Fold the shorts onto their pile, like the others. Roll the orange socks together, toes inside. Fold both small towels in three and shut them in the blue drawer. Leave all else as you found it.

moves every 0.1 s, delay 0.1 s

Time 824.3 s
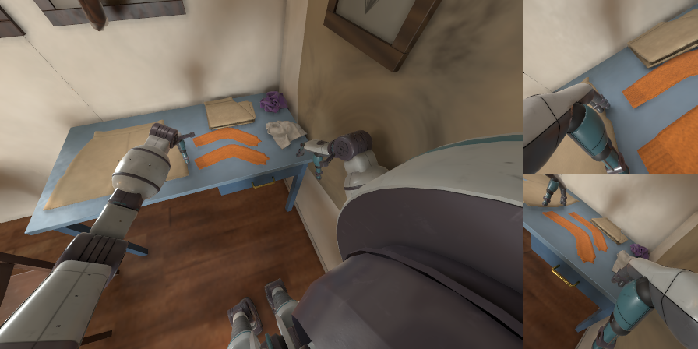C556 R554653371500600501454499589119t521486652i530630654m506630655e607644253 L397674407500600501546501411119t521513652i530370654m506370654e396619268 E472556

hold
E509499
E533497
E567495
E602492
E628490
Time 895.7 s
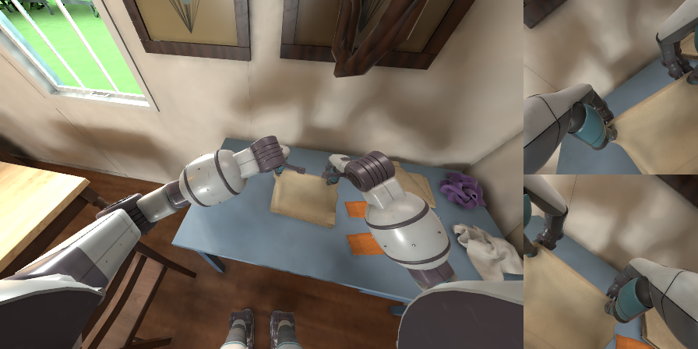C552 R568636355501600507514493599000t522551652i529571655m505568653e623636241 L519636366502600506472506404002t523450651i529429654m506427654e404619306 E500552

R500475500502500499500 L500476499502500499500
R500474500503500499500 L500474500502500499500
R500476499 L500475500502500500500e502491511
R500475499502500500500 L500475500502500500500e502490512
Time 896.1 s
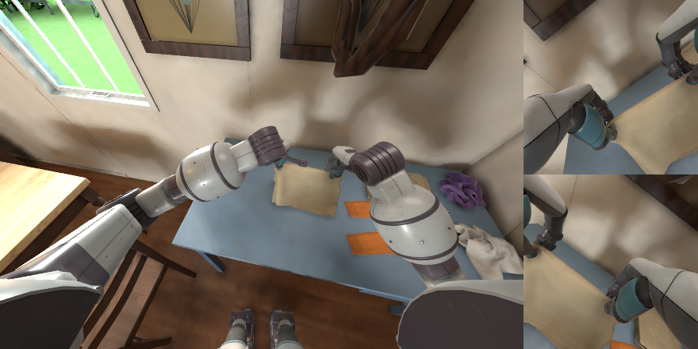C552 R568626355502599510514490598000t522551652i529571655m505568653e625634245 L519626366503600509473509404002t523450651i529428654m506427654e405616308 E500552

R500475500502500500500 L500476499502500500500e502491510
R499478499502499500500 L500477500502500499500e502492508
R499482499 L500482499
R500487499501500499500 L500486499501500500500
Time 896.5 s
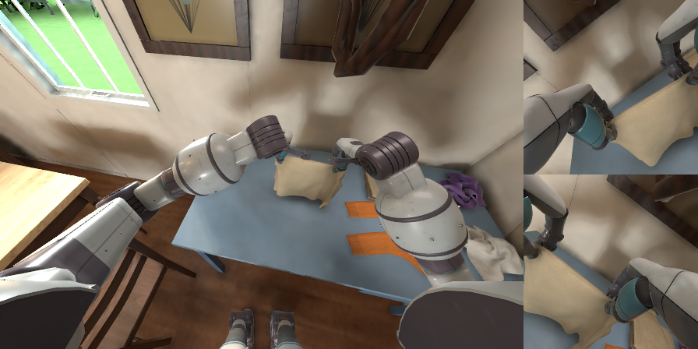C552 R568617355502599513513487598000t522551652i529571655m505568653e625632250 L519617366504599512473513405002t523450651i529428654m506427654e406612312 E500552

R500491500 L500491500
hold
R500499500
hold
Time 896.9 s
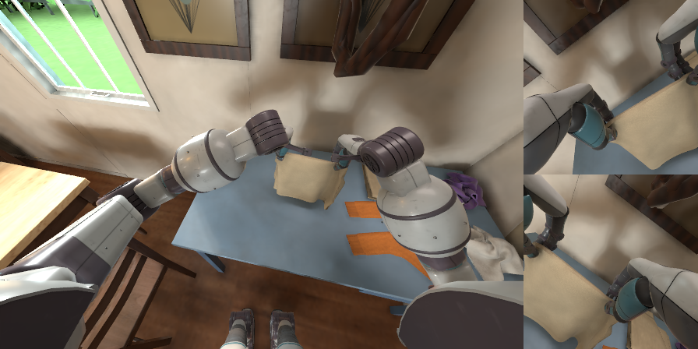C552 R568614355502599514514486598000t522551652i529571655m505568653e626632253 L519614366503599513473513405002t523450651i529428654m506427654e406611313 E500552

hold
hold
hold
hold
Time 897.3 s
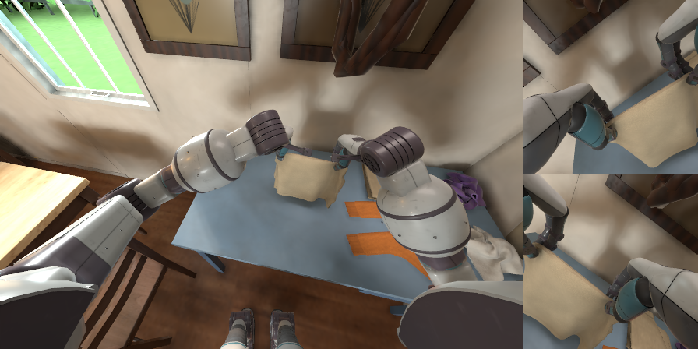C552 R568614355502599514514486598000t522551652i529571655m505568653e626632253 L519614366503599513473513405002t523450651i529428654m506427654e406611313 E500552

hold
hold
hold
hold
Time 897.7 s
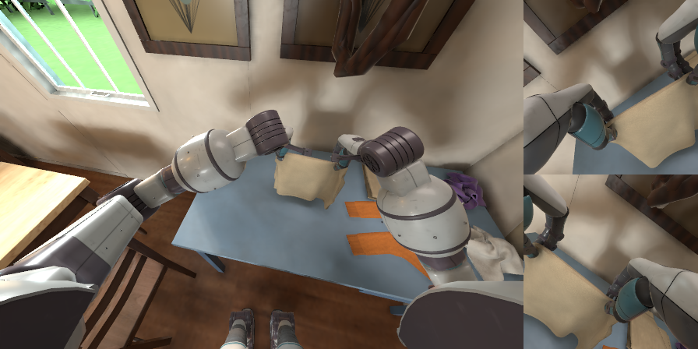C552 R568614355502599514514486598000t522551652i529571655m505568653e626632253 L519614366503599513473513405002t523450651i529428654m506427654e406611313 E500552

hold
hold
hold
hold
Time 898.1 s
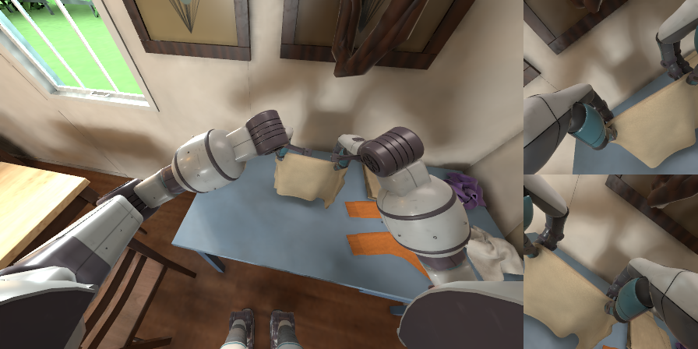C552 R568614355502599514514486598000t522551652i529571655m505568653e626632253 L519614366503599513473513405002t523450651i529428654m506427654e406611313 E500552

hold
hold
hold
hold
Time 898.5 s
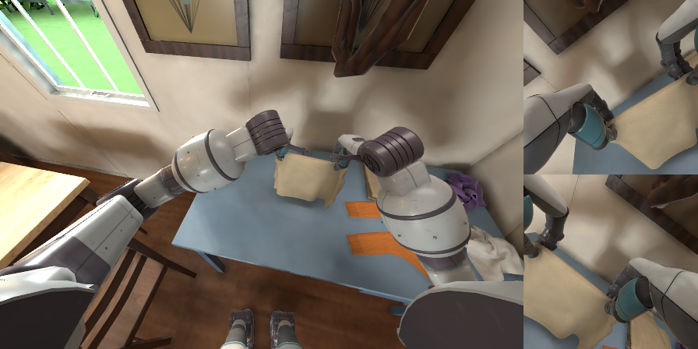C552 R568614355502599514514486598000t522551652i529571655m505568653e626632253 L519614366503599513473513405002t523450651i529428654m506427654e406611313 E500552

hold
hold
hold
hold
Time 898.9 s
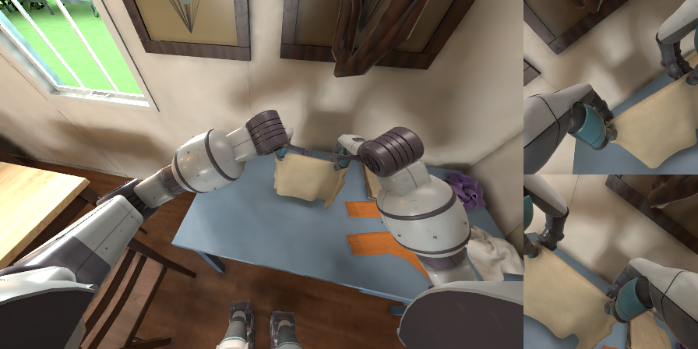C552 R568614355502599514514486598000t522551652i529571655m505568653e626632253 L519614366503599513473513405002t523450651i529428654m506427654e406611313 E500552

hold
hold
B499498500
B499495500
B498491500
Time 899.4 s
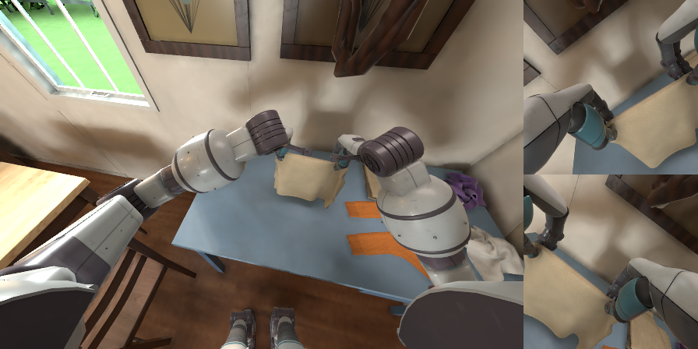C552 R568614355502599514514486598000t522551652i529571655m505568653e626632253 L519614366503599513473513405002t523450651i529428654m506427654e406611313 E500552

B498487499
B497483499
B496479499
B495475499
